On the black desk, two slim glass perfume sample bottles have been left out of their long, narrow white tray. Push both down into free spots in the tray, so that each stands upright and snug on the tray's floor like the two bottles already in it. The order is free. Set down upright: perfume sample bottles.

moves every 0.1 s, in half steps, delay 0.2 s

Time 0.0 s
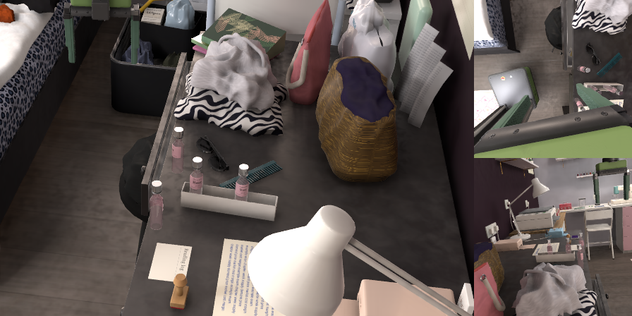C537 R449705593500600500600500508110e425638585

hold
R500504500
R500514500e500514500
R500528500e500528500
R500546500e500542500
R500562500e500554500
R500572500e500560500
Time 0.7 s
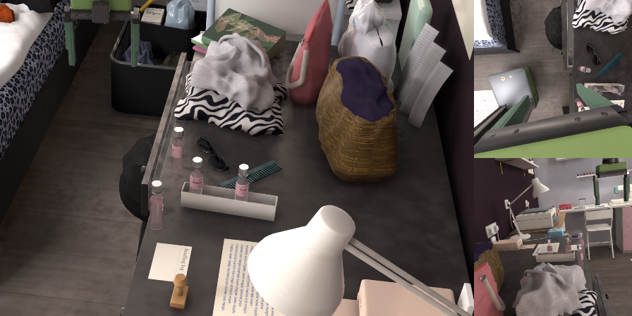C537 R449709593500600500600500508110e425642585

R500574500e500562500
R500576500e500562500
R500574500e500562500
R501574502e500562500
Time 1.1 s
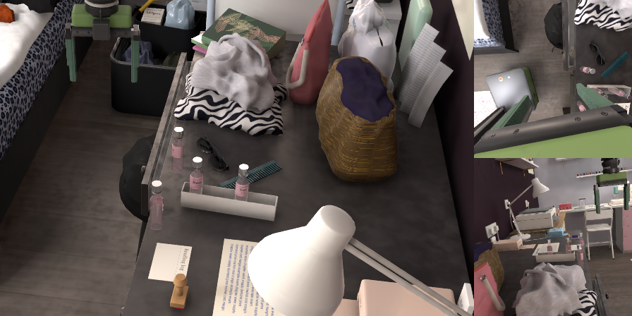C537 R449719593500600500600500508110e425651585

R501574502e500562500
R501574502e500562500
R498576501e500562500
R498574501e500562500
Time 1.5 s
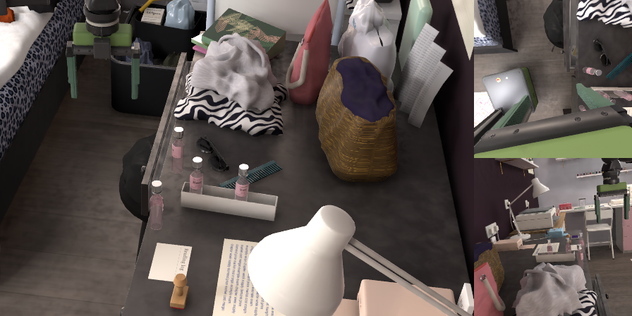C537 R449729593500600500600500508110e425661585

R500568500e500562500
R500556500e500556500
hold
hold
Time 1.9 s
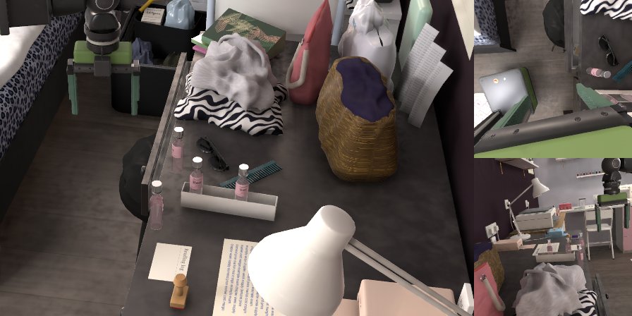C537 R449738593500600500600500508110e425671585

hold
hold
R505500502500508500460
R513500502500516500460
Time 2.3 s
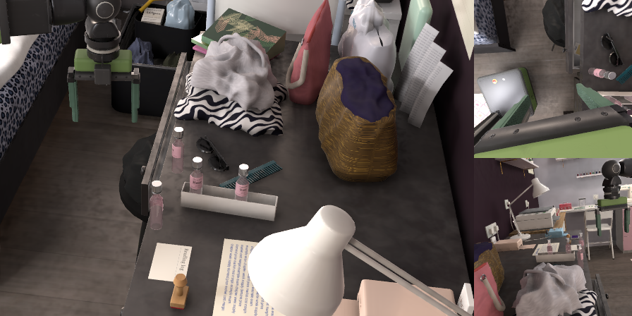C537 R449741593500600500600500508110e425673585

R523500503500530500460
R529500502500538500461
R534500504500546500500
R537500505500548500500
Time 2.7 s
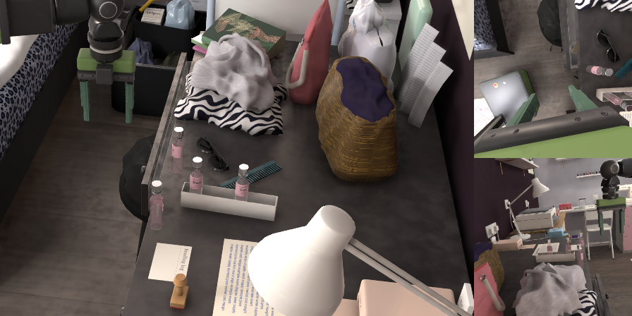C537 R451741593500600500600500496060e428673585

R537500505500550500500
R537500505500550500500
R537500505500552500500
R537500505500552500500
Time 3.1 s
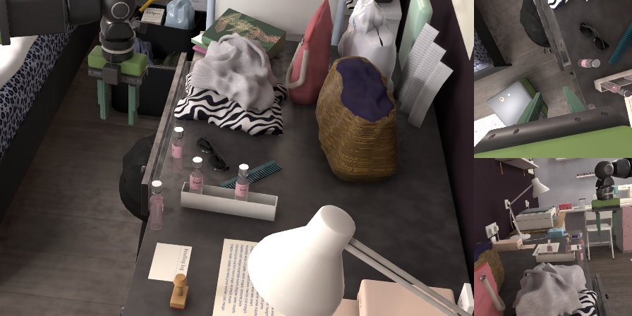C537 R457741594500600500595500469050e433673586

R537500505500552500500
R537500505499550498500
R537500505499550498500
R538500506499550498500
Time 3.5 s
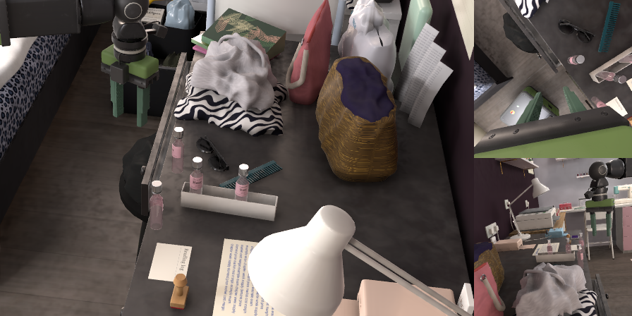C537 R463741594500600500583500444050e439673587

R538500506500550500500
R538500506500550500500
R537500505500552500500
R537500505500552500500
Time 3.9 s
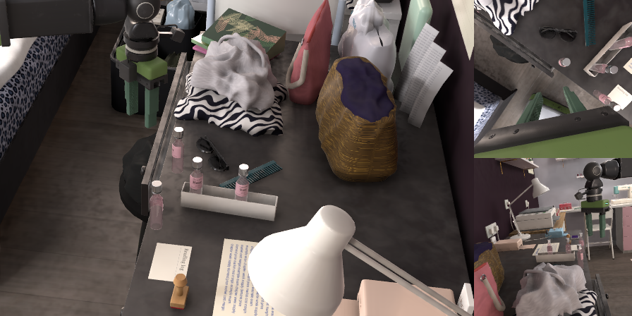C537 R469741595500600500564500424050e445673588

R537500505502552499500
R537500505502550499500
R537500505500550500500
R539500504500550500500
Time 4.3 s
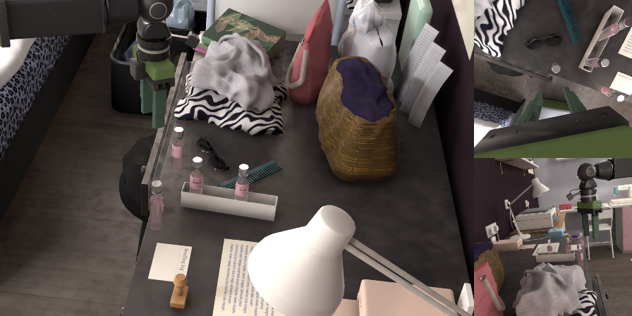C537 R475741596500600500540500408050e451673589

R539500504500550500500
R537500505499550498500
R534500504499548498500
R532500505499546498500
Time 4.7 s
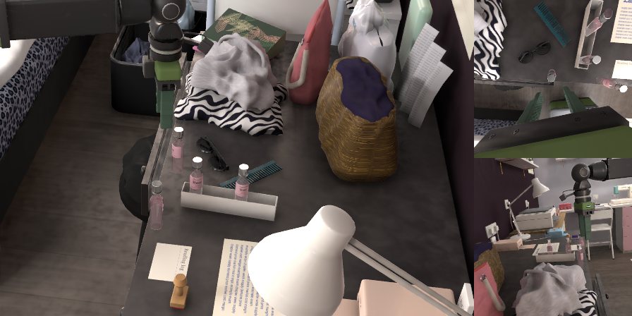C537 R481741596500600500514500401050e457673589

R530500504500540500500
R524500502500532500500
R517500502500522500500
R510500501500516500500
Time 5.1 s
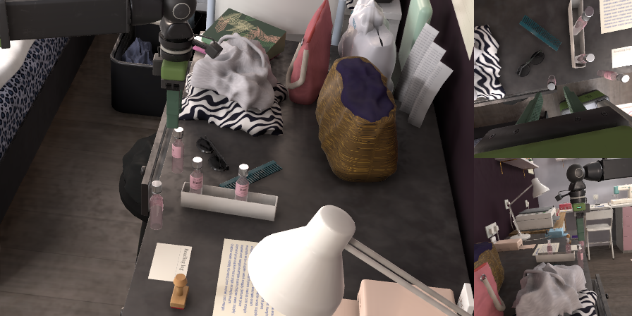C537 R485741597500600500491500400050e461673590

R505500502
hold
hold
hold
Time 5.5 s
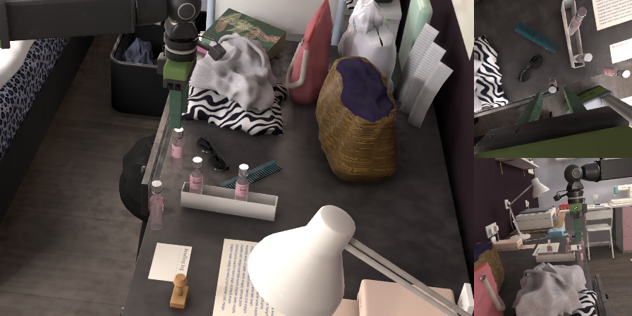C537 R487741597500600500484500401050e463673590

R500502500
R500510500e499510498
R500524500e499524498
R500542500e499540498
R500560500e499552498
R500574500e500560500
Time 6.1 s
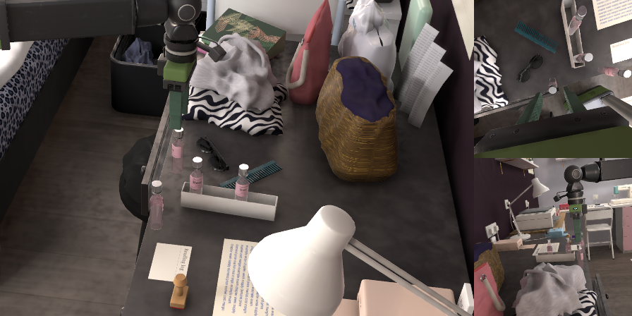C537 R487742597500600500484500401050e463676590

R500574500e500562500
R500574500e500562500
R500574500e500562500
R501568502e500562500
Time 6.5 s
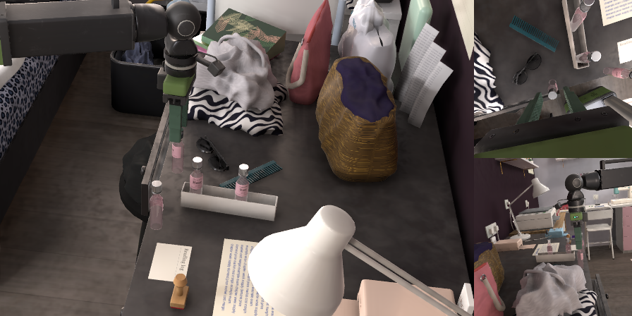C537 R487752597500600500484500401050e463686590

R501556502e500556500
hold
hold
hold
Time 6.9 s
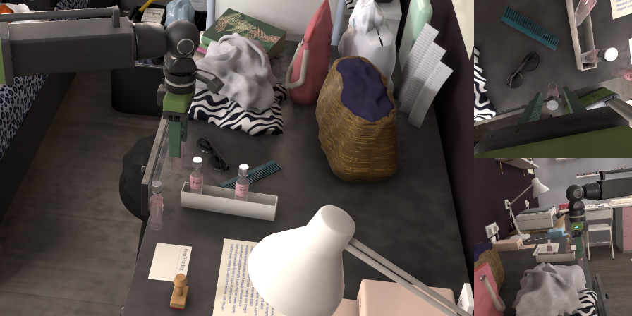C537 R487762597500600500484500401050e463695590

hold
R500500500500500500460
R500500500500500500460
R500500500500500500460
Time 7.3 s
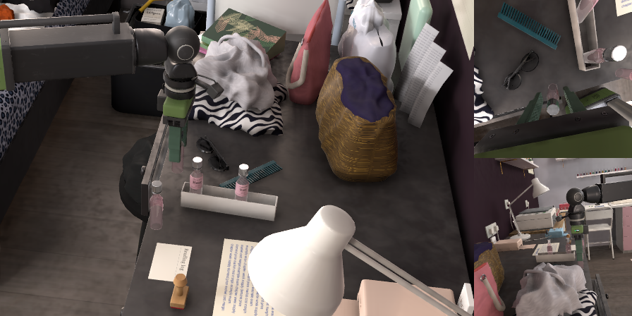C537 R487763597500600500484500401050e463696591

R500500500500500500471
hold
hold
hold
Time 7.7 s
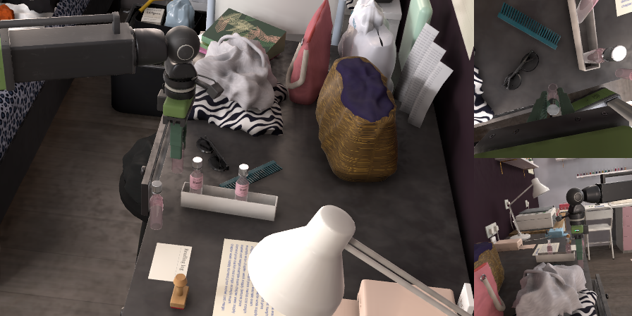C537 R487763597500600500484500401025e463696590

hold
R500498500
R500488500e497488499
R500472500e497472499
R498452501e497456499
R498438501e497444499
R498434501e497440499
R500440500e499440498
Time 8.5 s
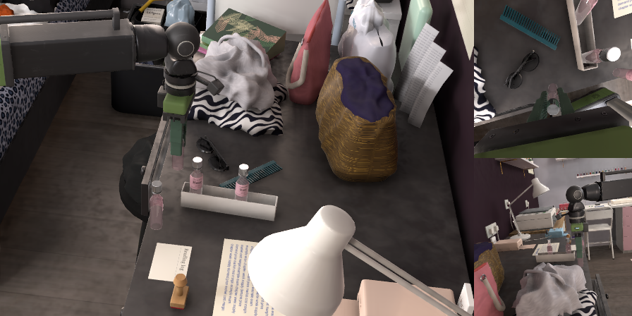C537 R487758597500600500484500401025e463690590

R500456500e499456498
hold
hold
hold
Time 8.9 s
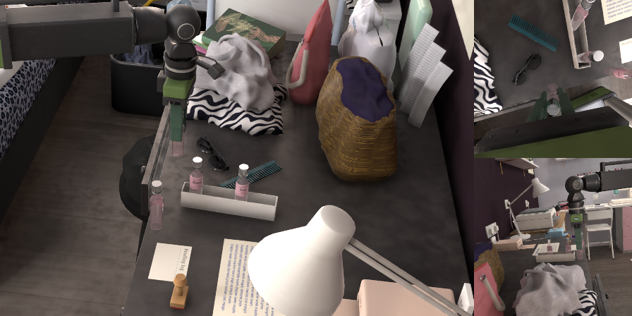C537 R487750597500600500484500401025e463682590

hold
R517500490
R536500478
R564500462
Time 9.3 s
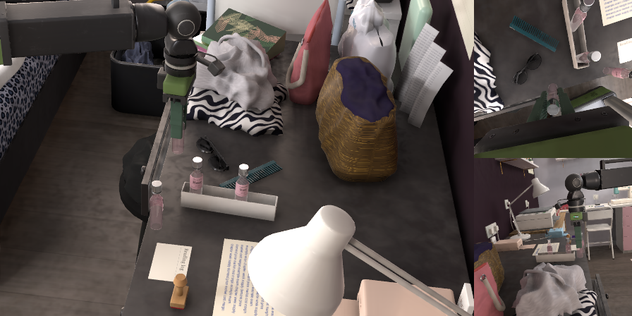C537 R487749597500600500484500401025e463682590

R582500450
R594500434
R594500422501500497500
R579500412
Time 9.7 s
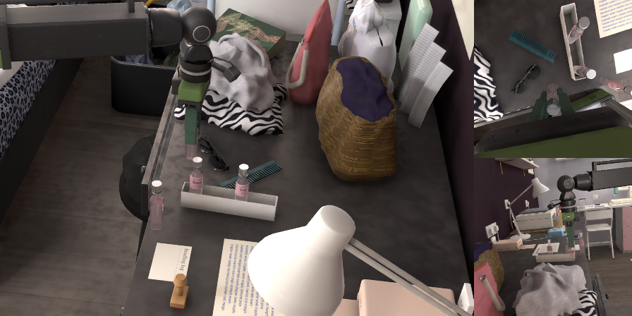C537 R498749590499600500484500401025e474682584

R560500410
R536500413
R520500425
R507500443
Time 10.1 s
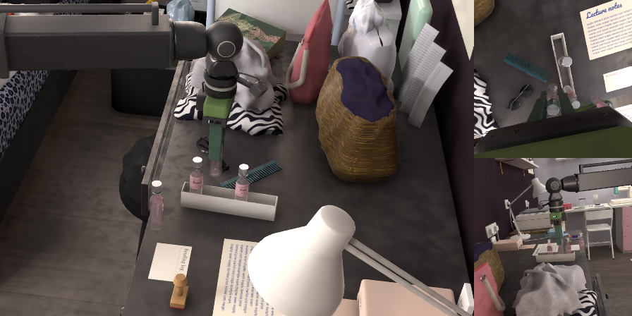C537 R509749576500600501484501401025e484682572

R502500462
R500500479
hold
hold
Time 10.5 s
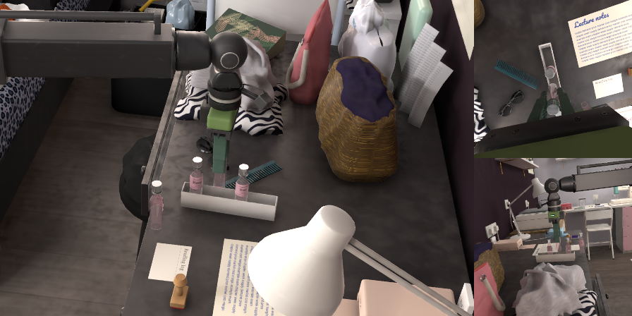C537 R510749568501600500484500401025e485682566

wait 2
R500504500
R500518500e502518499
R500536500e502536499
R500554500e500550500
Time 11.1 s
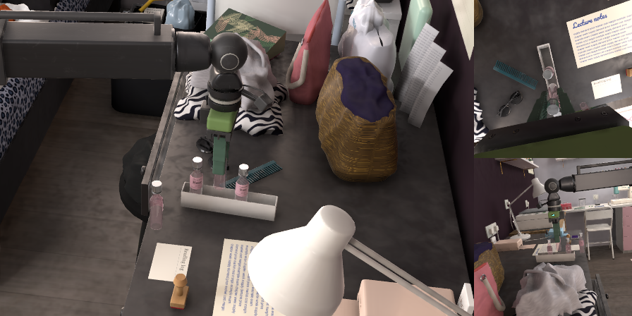C537 R510749568501600500484500401025e485683565

R498564501e500558500
R498562501e500562500
R498548501e500548500
hold
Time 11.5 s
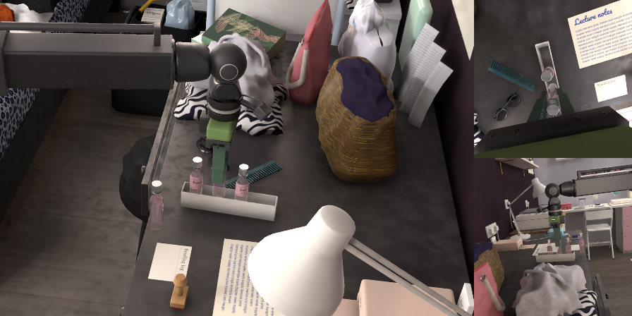C537 R510757568501600500484500401025e484691565

hold
hold
hold
hold
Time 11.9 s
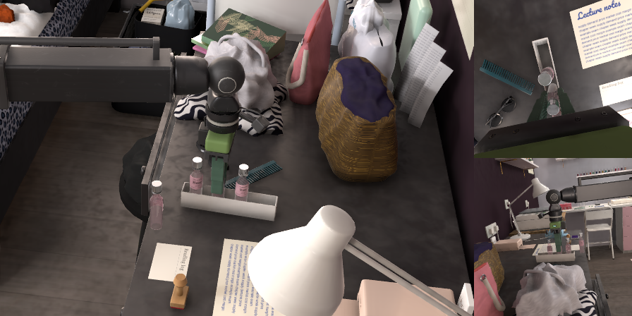C537 R510762568501600500484500401025e484695565

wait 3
R501502502500500500519
hold
hold
R500498500
hold
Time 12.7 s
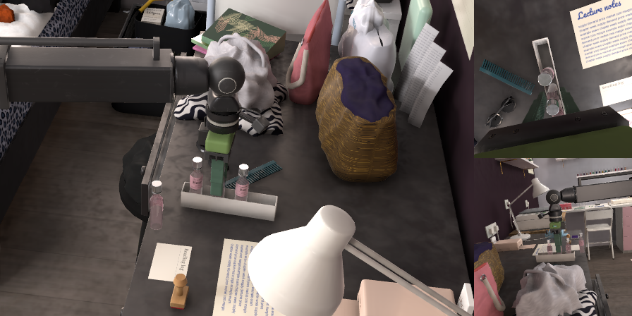C537 R510762568501600500484500401044e484695565

hold
hold
hold
hold
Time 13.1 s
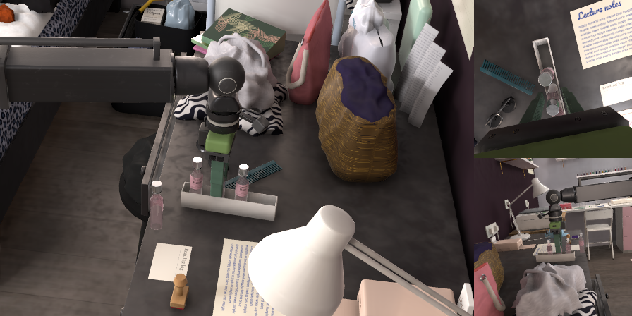C537 R510762568501600500484500401044e484695565

hold
hold
R500492500e500492500
R500478500e500478500
R500458500e500462500
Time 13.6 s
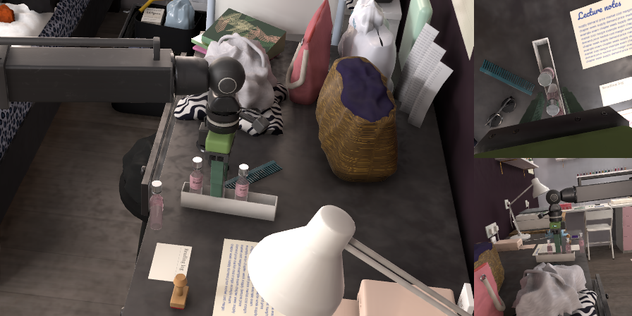C537 R510762568501600500484500401044e484695565

R500440500e500448500
R500426500e500440500
R500424500e500438500
R500424500e500438500
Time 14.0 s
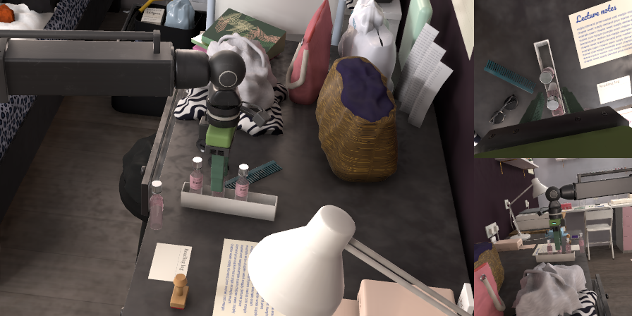C537 R510756568501600500484500401044e484688565

R500426500e500438500
R500434500e500438500
R498452501e500452500
hold
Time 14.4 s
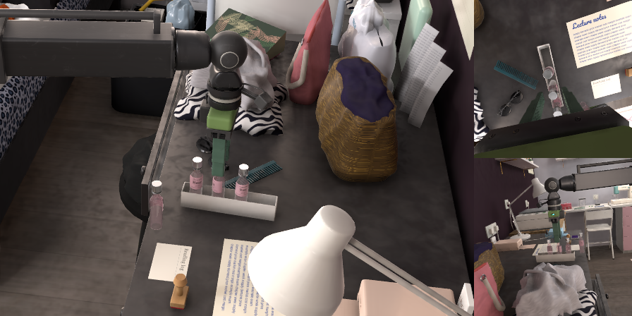C537 R510746568501600500484500401044e484678565

hold
hold
hold
R486500492499500498506
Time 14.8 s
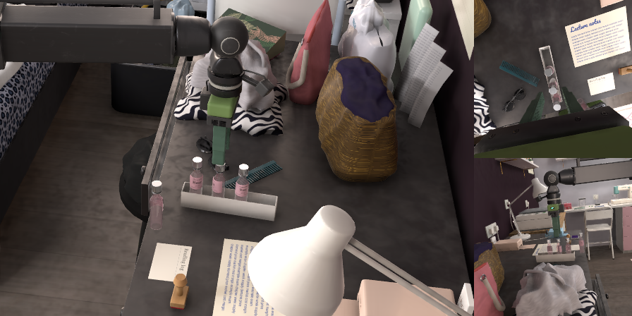C537 R510741568501600500484500401044e484674565

R469498481
R445498467500500496500
R427498456499500494500
R413500447499500494500
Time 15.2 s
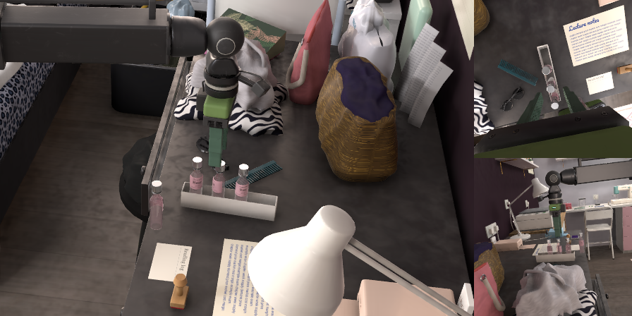C537 R506741565502600500484500401050e480674563

R407500444499500494500
R408500446499500494500
R413498447499500494500
R427498456
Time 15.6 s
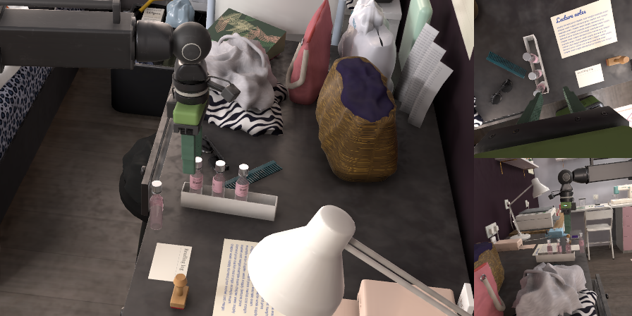C537 R492741557506600500484500401050e463674556

R439498465498500497500
R456500474
R470500483
hold
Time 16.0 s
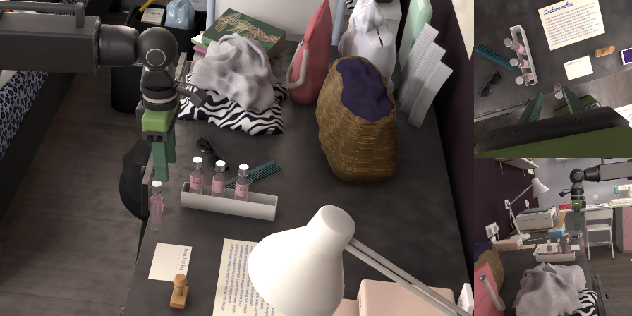C537 R481741551508600499484500401050e451674551

hold
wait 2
R500504500
R500516500e497516499
R500534500e497534499
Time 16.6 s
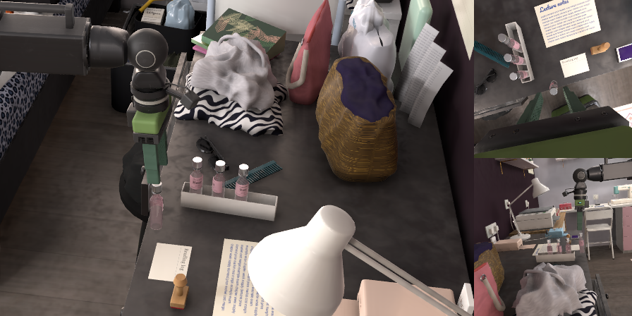C537 R479741550508600499484500401050e449674550

R500554500e499548498
R500570500e500558500
R500574500e500562500
R500574500e500562500
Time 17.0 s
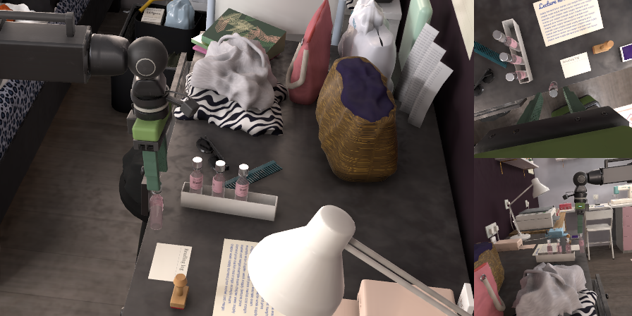C537 R479747550508600499484500401050e449680550

R500574500e499562498
R500572500e497562499
R500562500e496562500
R500544500e494546501
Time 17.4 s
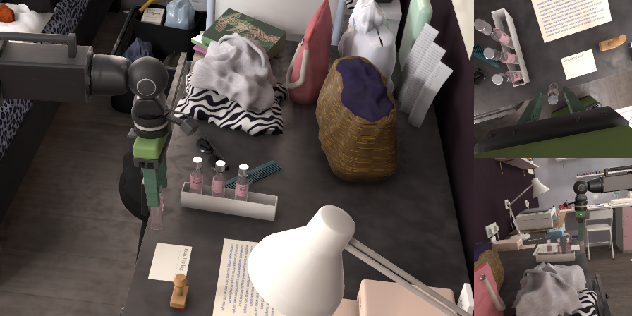C537 R480757550508600499484500401050e449690550

hold
hold
hold
hold
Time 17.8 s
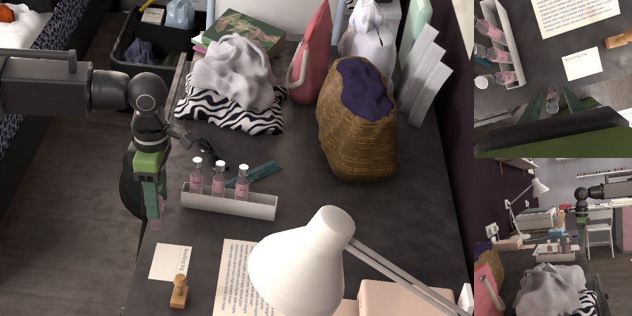C537 R480763550508600499484500401050e449696550

R498500501500500500460
R498500501500500500460
R500500500500500500460
R501500502500500500473
hold
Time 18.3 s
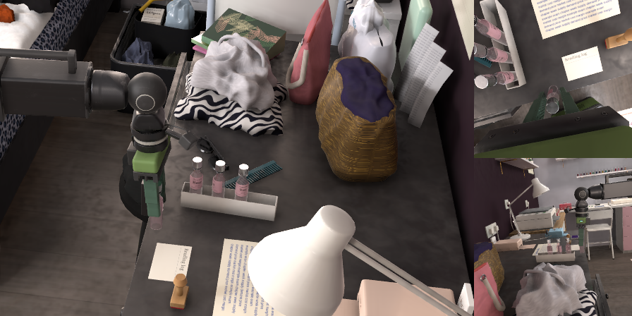C537 R479763550508600499484500401025e449696550

hold
R500500500
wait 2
R500498500
R500488500e497488499
R500470500e497470499
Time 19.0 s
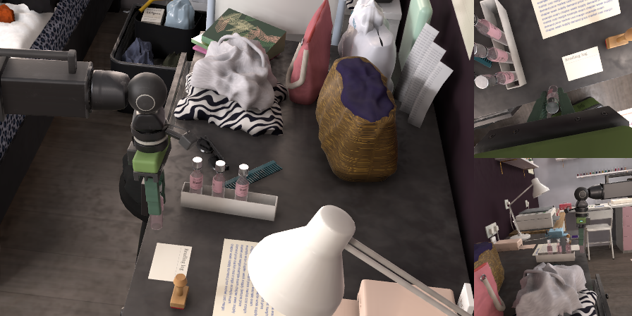C537 R479763550508600499484500401025e449696550

R500450500e496454500
R500436500e496444500
R500434500e496438500
R500442500e497442499
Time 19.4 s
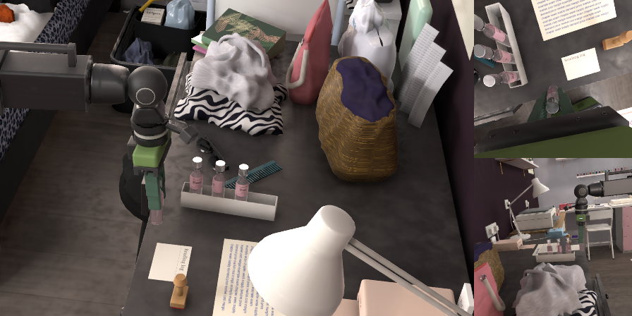C537 R479757550508600499484500401025e449690550

R500460500e497460499
hold
hold
hold
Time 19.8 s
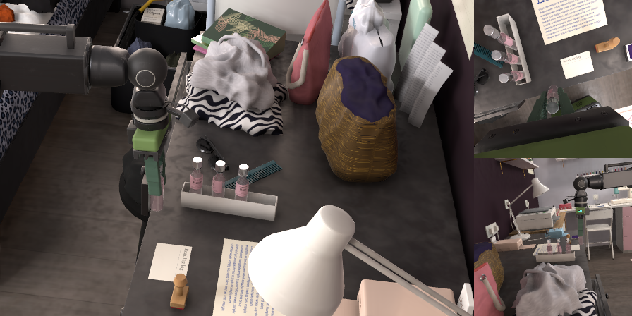C537 R479750550508600499484500401025e449683550

R520498498
R542498493
R576500488
R601500485
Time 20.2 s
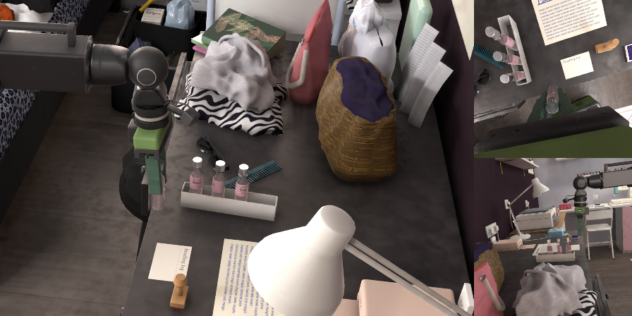C537 R481749549508600499484500401025e449683550

R618500487501500497500
R629500490
R632500498
R634500506
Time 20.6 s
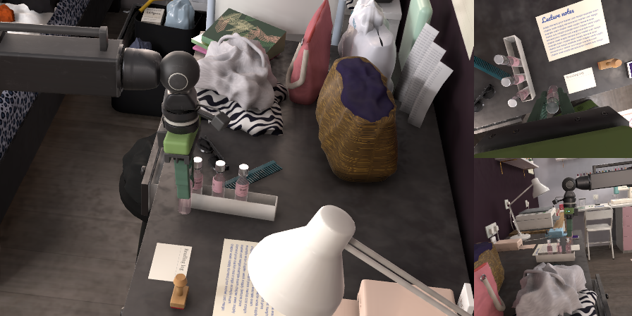C537 R499749547508600499484500401025e468683548

R632498518
R626498533
R610498553
R591500568
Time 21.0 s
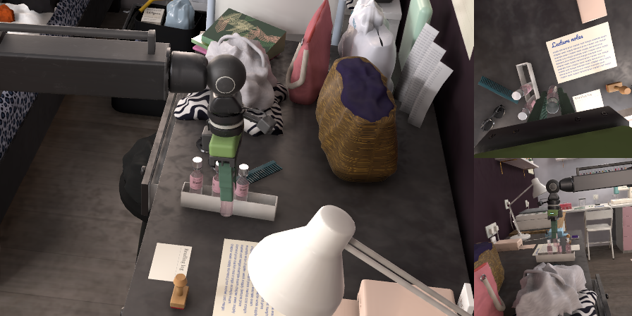C537 R519749549509600499484500401025e489683549

R561500576
R536500569
R517500555
R505498538
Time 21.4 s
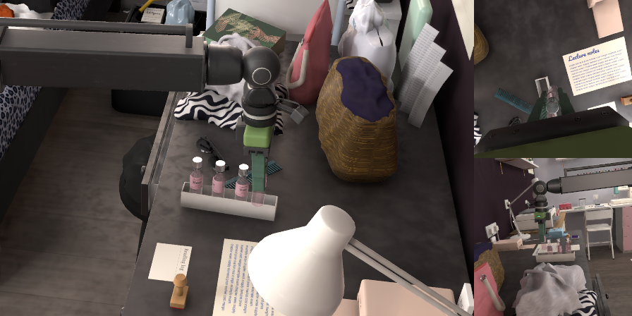C537 R531749559509600499484500401025e500683559

R501500522
hold
hold
hold
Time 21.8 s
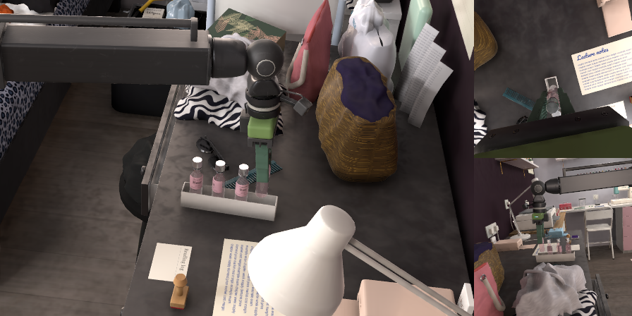C537 R532749564509600499484500401025e501683563

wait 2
R500508500e500510500
R500526500e500526500
R500546500e500544500
R500560500e500556500
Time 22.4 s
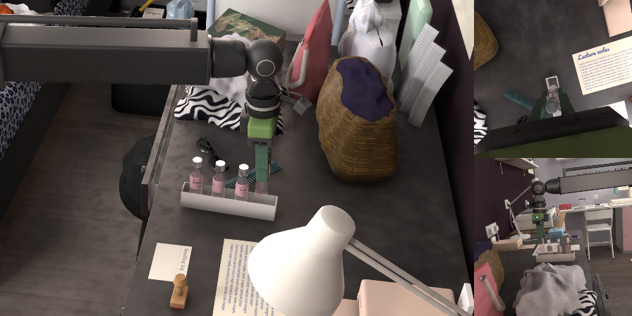C537 R532751564509600499484501401025e501684563

R500562500e500560500
R500554500e500554500
R500536500e500536500
hold
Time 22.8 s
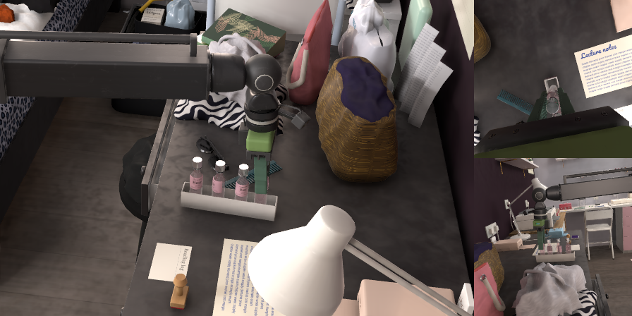C537 R532760564509600499484500401025e501693563

hold
hold
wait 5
R500500500500500500519
hold
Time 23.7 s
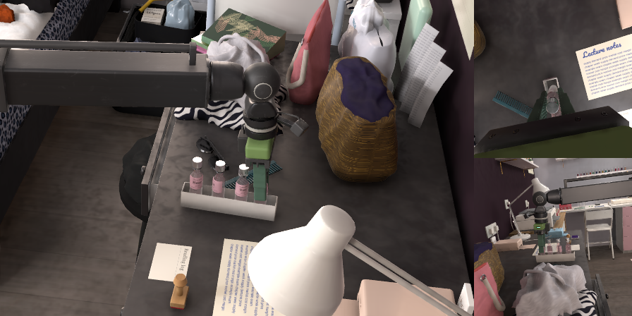C537 R532762564509600499484501401025e501695563

hold
hold
hold
hold
